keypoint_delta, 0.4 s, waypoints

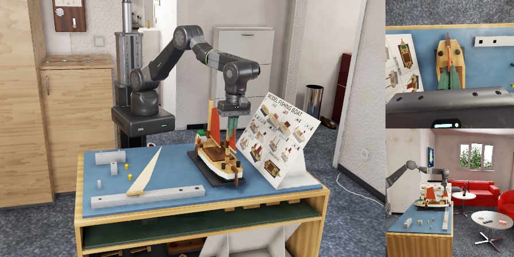R 156 486 1251, -1 100 0, -95 -1 -32, 1. Base. Camera 713, 1 35 94, 100 -3 0

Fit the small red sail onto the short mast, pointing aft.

R499533501497499496506500499 B500500500
